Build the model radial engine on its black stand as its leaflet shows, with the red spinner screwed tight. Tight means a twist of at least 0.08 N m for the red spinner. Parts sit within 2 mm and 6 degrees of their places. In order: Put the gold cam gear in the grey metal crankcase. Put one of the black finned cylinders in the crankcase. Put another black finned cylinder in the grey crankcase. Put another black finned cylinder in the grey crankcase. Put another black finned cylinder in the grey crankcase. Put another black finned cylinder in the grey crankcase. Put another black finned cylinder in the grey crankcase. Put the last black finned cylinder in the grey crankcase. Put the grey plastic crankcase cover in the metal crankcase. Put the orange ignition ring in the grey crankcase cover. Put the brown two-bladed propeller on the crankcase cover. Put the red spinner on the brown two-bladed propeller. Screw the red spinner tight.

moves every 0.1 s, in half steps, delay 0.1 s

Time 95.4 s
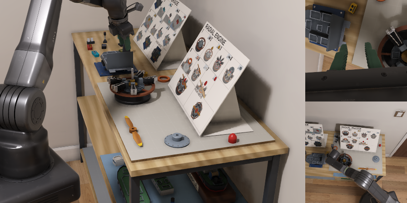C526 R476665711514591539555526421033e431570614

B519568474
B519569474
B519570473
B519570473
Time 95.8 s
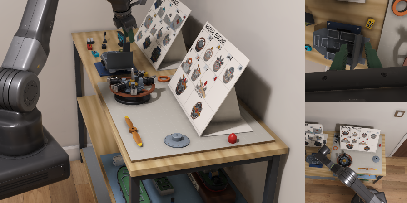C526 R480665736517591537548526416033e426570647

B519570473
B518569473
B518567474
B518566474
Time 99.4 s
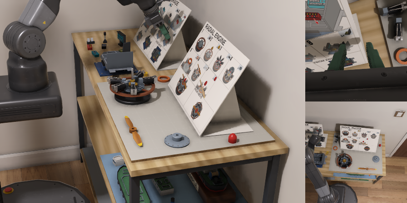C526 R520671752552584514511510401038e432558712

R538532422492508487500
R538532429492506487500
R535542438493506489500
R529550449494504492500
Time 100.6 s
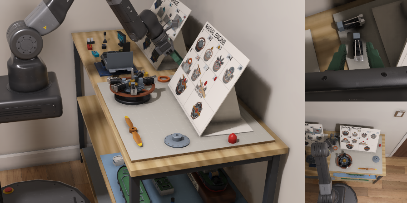C526 R533690726564577502503500400038e454568700

R513532498498500499500
R518544498498498499500
R516548497
R510540497
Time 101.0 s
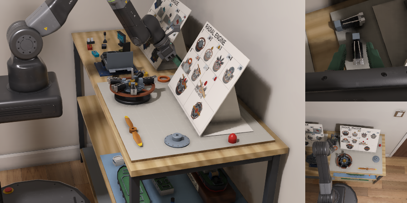C526 R536698726564577502504499400038e461575700

R504528499
R500514500
R498504499
hold
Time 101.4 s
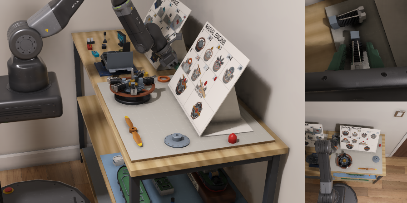C526 R538703726564576502504499400038e464578700

R499498497500500500479
hold
hold
hold
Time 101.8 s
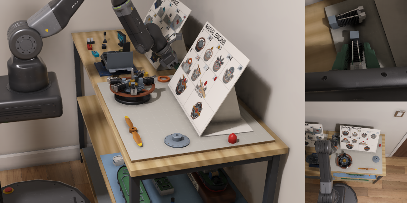C526 R538703726564577502504499400025e464578700

hold
hold
R493484495500502500500
R483466489500508500500
R459452477500520500500
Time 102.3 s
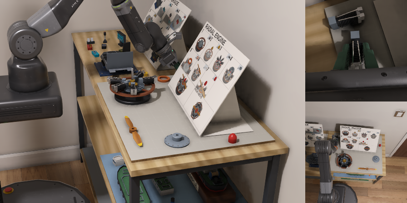C526 R537701725564577501503499400025e463577700

R438446461500532500500
R418444449500542500500
R405448440500548500500
R398454436500552500500
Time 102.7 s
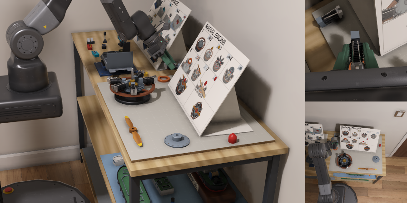C526 R519688715562577483473501404025e447563702

R394460434499554502500
R392468434497554501500
R390474435497554501500
R390484435500556500500
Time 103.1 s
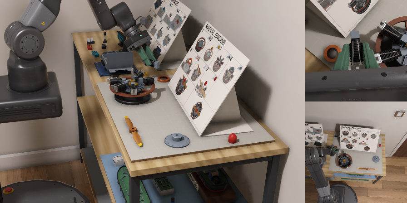C526 R499681702552577463441501419025e435556704

R393494438500554500500
R412510449499542502500
R437524463499532502500
R467532480500518500500
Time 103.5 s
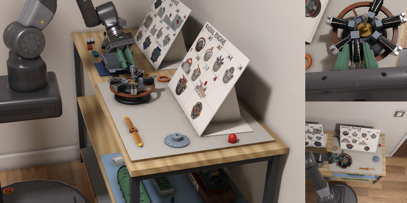C526 R477683689535577447416501446025e427553706

R487530493500506500500
R497518497
hold
R498500499500500500500
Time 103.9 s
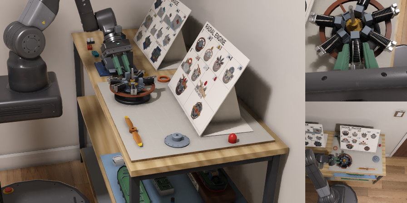C526 R476687688533577446414501449025e430556708

hold
hold
R502504501
R502510501502500501500
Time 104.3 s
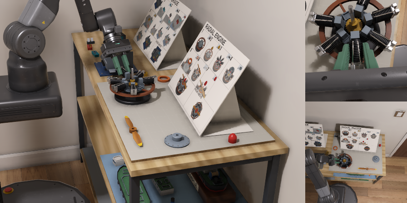C526 R476687689533577446414501449025e430556709

R502512501
R500512500
R498510499
R499508497
